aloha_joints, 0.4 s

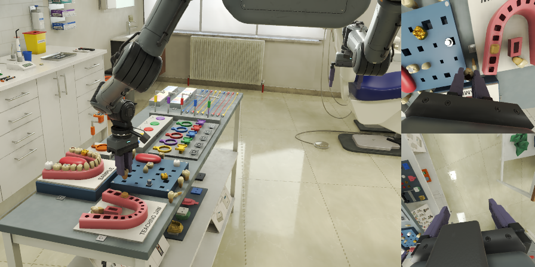R joints 32 -2 -3 69 2 -101 2, 605 -213 305, 0 0 -100, 0 -100 0, 94. L joints -42 12 38 92 -53 -47 86, 69 491 84, 0 0 -100, -92 40 0, 22. Torso joints 786. Base. Camera -1032 -28 690, 91 22 -37, 24 -97 3
[-0.735, 0.212, 0.660, 1.599, -0.918, -0.826, 1.506, 0.24, 0.557, -0.030, -0.060, 1.208, 0.036, -1.767, 0.031, 1.00, 0.786, 0.000, 0.000, 0.000]

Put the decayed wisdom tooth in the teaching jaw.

[-0.796, 0.169, 0.764, 1.544, -0.908, -0.746, 1.544, 0.19, 0.558, -0.030, -0.060, 1.208, 0.036, -1.766, 0.032, 1.00, 0.786, 0.000, 0.000, 0.000]
